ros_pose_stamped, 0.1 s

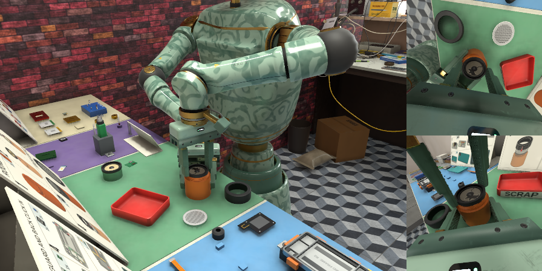R 498 287 31, 62 73 -27, 76 -65 -1, 63. L 499 289 77, 0 1 -100, 99 -12 0, 54. Base. Camera 902 844 478, -55 -72 -42, -78 62 -3
right_pose: {position: {x: 0.4981, y: 0.2870, z: 0.0310}, orientation: {x: -0.725, y: -0.334, z: -0.546, w: 0.255}}
right_gripper: {position: 0.0632}
left_pose: {position: {x: 0.4990, y: 0.2885, z: 0.0768}, orientation: {x: -0.749, y: -0.663, z: -0.003, w: 0.001}}
left_gripper: {position: 0.0539}
base: {forward: 0.0000, left: 0.0000, turn_left: 0.000}

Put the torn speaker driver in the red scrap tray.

right_pose: {position: {x: 0.4984, y: 0.2871, z: 0.0305}, orientation: {x: -0.724, y: -0.333, z: -0.547, w: 0.256}}
right_gripper: {position: 0.0535}
left_pose: {position: {x: 0.4988, y: 0.2878, z: 0.0760}, orientation: {x: -0.749, y: -0.663, z: -0.003, w: 0.000}}
left_gripper: {position: 0.0439}
base: {forward: 0.0001, left: 0.0000, turn_left: 0.000}
